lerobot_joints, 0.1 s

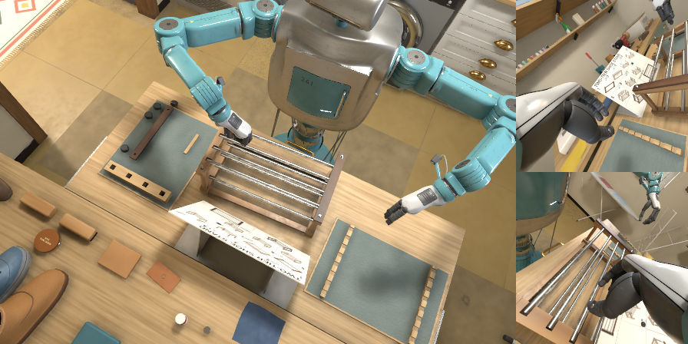R joints 96 53 -79 108 110 -75 -31, 425 -173 248, -2 -12 -99, 6 99 -12, 20, tips 16 22 124, 16 72 125, 6 43 74. L joints 96 84 -82 108 111 -47 -23, 488 339 284, 23 -20 -95, -73 62 -30, 20, tips 15 -29 124, 21 -64 125, 4 -64 125. Torso joints 343. Base. Camera 971 71 1271, -41 -12 -90, -39 92 5
{"right_j1.pos": 96.2, "right_j2.pos": 52.7, "right_j3.pos": -79.0, "right_j4.pos": 107.8, "right_j5.pos": 110.1, "right_j6.pos": -75.3, "right_j7.pos": -31.4, "right_grip.pos": 21, "right_thumb_x.pos": 15.6, "right_thumb_y.pos": 22.2, "right_thumb_z.pos": 124.1, "right_index_x.pos": 15.7, "right_index_y.pos": 71.9, "right_index_z.pos": 125.4, "right_middle_x.pos": 6.0, "right_middle_y.pos": 43.5, "right_middle_z.pos": 74.0, "left_j1.pos": 96.1, "left_j2.pos": 84.2, "left_j3.pos": -81.7, "left_j4.pos": 107.8, "left_j5.pos": 111.4, "left_j6.pos": -46.6, "left_j7.pos": -22.7, "left_grip.pos": 21, "left_thumb_x.pos": 14.7, "left_thumb_y.pos": -29.2, "left_thumb_z.pos": 124.1, "left_index_x.pos": 21.0, "left_index_y.pos": -63.9, "left_index_z.pos": 125.3, "left_middle_x.pos": 4.4, "left_middle_y.pos": -64.4, "left_middle_z.pos": 125.1, "t1.pos": 343.0, "forward.pos": 0.0, "left.pos": 0.0, "turn_left.pos": 0.0}

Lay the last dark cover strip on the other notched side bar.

{"right_j1.pos": 94.1, "right_j2.pos": 60.6, "right_j3.pos": -76.7, "right_j4.pos": 106.4, "right_j5.pos": 113.5, "right_j6.pos": -78.7, "right_j7.pos": -40.2, "right_grip.pos": 23, "right_thumb_x.pos": 15.5, "right_thumb_y.pos": 21.2, "right_thumb_z.pos": 124.3, "right_index_x.pos": 15.5, "right_index_y.pos": 73.1, "right_index_z.pos": 125.5, "right_middle_x.pos": 5.8, "right_middle_y.pos": 43.5, "right_middle_z.pos": 74.4, "left_j1.pos": 96.1, "left_j2.pos": 84.1, "left_j3.pos": -81.7, "left_j4.pos": 107.8, "left_j5.pos": 111.3, "left_j6.pos": -46.6, "left_j7.pos": -22.7, "left_grip.pos": 21, "left_thumb_x.pos": 14.8, "left_thumb_y.pos": -29.1, "left_thumb_z.pos": 124.1, "left_index_x.pos": 21.0, "left_index_y.pos": -64.6, "left_index_z.pos": 125.3, "left_middle_x.pos": 4.4, "left_middle_y.pos": -65.2, "left_middle_z.pos": 125.1, "t1.pos": 343.2, "forward.pos": 0.0, "left.pos": 0.0, "turn_left.pos": 0.0}
